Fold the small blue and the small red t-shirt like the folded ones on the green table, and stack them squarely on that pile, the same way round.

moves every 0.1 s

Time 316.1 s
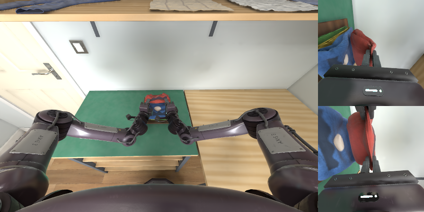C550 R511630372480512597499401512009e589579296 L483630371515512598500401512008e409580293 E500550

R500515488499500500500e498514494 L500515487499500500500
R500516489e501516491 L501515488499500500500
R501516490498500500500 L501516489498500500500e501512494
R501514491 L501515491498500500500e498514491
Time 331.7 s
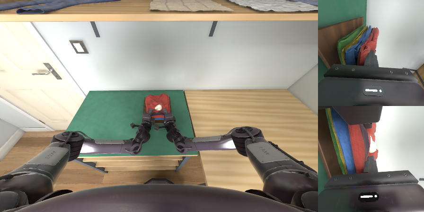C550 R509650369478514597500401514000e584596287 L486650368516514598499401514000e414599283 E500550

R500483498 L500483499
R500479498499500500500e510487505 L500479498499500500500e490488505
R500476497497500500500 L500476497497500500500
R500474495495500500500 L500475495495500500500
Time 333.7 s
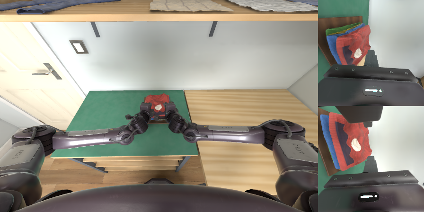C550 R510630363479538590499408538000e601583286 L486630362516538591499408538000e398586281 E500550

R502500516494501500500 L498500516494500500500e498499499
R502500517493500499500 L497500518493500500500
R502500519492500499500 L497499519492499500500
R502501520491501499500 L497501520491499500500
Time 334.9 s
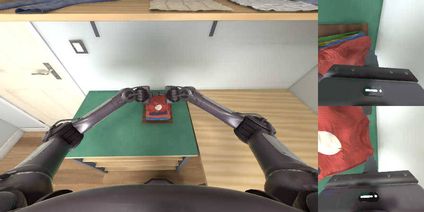C550 R512638392484569570498429570000e585587293 L482638391512569571498429570000e414592288 E500550

R500518501 L499519501
R500519499 L499520500
R500519499 L500519499
R500517499 L500516499
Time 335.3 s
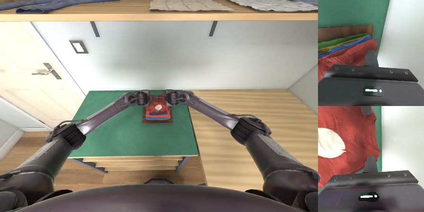C550 R512647393484570570498429571000e583589293 L482647392512570571498429571000e415594288 E500550

R501514499 L500513499
R501510499 L500510499
R500505498 L500505498
L500501498
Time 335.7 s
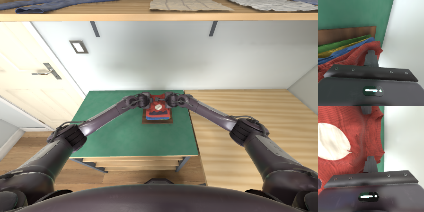C550 R512651393484570570498429571000e582591292 L482651392512570571498429570000e416595287 E500550

hold
hold
hold
hold
R500499500
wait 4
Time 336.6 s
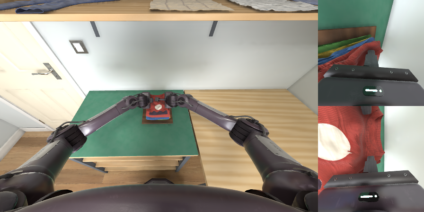C550 R512651393484570570498429571000e582591292 L482651392512570571498429570000e416595287 E500550

R501492499 L500492499
R501484499 L500485499
R500479499 L500480499
R500477498500500499510 L500477498500500500510e499492505
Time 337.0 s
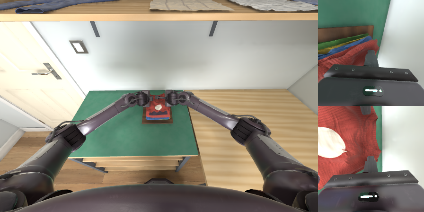C550 R512647393484570570498429571000e583589293 L482647392512570571498429570000e415594288 E500550

R501473496500500499508 L500472496500500500508
R502470493500500500512 L499470493500500500512
R502470488 L498470488
R503472483500501500527 L498472483499500500530
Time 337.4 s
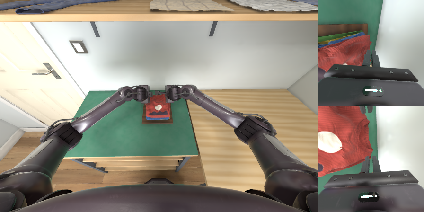C550 R513633390484570570498429570010e586587292 L481633389512570571498429570006e412592288 E500550

R505478477499501500500 L496477477
R507483472498500500531e512498495 L495482472499500500540
R509485466498500500500 L493486465498500500537
R511486461498500500526 L491488460497500500540
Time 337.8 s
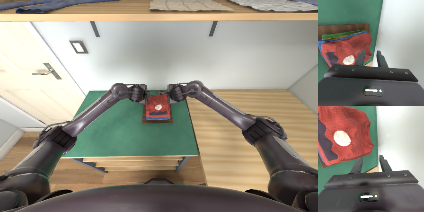C550 R516625378484571569498430572051e593587289 L479625377512571569498430572041e408593284 E500550

R512490457497500500500 L489489457498500500529
R514492456497500500518 L489491455498500500526
R514493457497500500500 L488493457497500501500
R513495459497500500508 L488495459496500501508e490495495
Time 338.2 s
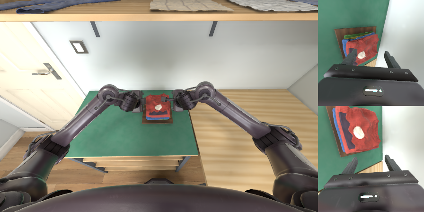C550 R521621362484573566498433574082e600588283 L475621361512573568498432573082e403597277 E500550

R513496462496500499500e516488494 L489496461496500500500e482483500
R514497463496500499506e519477498 L489496463496500500507e477473502
R514497465496500500500e520474497 L488497464495500500500e475465503
R513498466496500500506e519474495 L488498465495500500506e475463500
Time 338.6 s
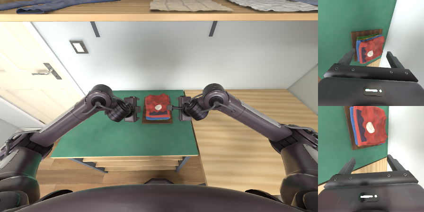C550 R528619344484576563498436577096e609580280 L469619342512577563498436577097e393586277 E500550

R513498468496500500500e517474494 L488499467496500500500e479468496
R512498470496500500505e516475493 L489499470496499500504e482474495
R511499474496500500500e514479492 L490499473e486481493
R510500478497500500503e512482491 L491499477497500500503e487485492
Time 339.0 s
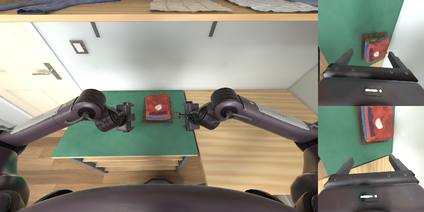C550 R533619332484580559498440580107e616570277 L464619330512579560497440580107e385574274 E500550

R509500481498500500500e510485492 L492500480e490486492
R507499484e508487493 L494500484498500500500e492487493
R504499490499500500500e504492496 L497500490e496492496
hold
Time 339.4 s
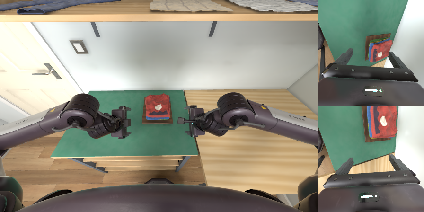C550 R536619325484581557498442581110e620564274 L461619323512581558497442582110e381569271 E500550

hold
hold
hold
hold
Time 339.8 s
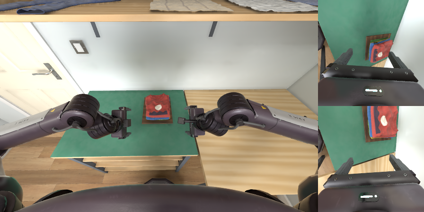C550 R536619325485581557498443582110e620564273 L461619323512581557497443582110e381569271 E500550

hold
L500499499
hold
hold
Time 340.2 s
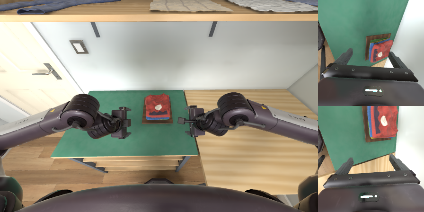C550 R536619325484581557498442582110e620564273 L461619323512581557497442582110e381569271 E500550

hold
hold
hold
hold
